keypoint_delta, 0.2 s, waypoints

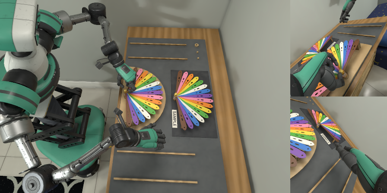R 3 842 295, -1 100 0, 95 1 31, 0, tips 65 96 80, 23 80 105, 4 84 111, -14 79 106, -32 69 91. L -101 877 582, -8 98 -20, -85 4 53, 14, tips 17 -27 106, 17 -67 108, 6 -43 74, -10 -40 66, -22 -39 59. Base. Camera 1768, -1 85 53, 100 1 0

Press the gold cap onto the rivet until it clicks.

R500500500t500500500i500500500m500500500r500500500l500500500 L495473499541505494548492492t500500500i500500499m500500500r500500500l500500500 B500500500
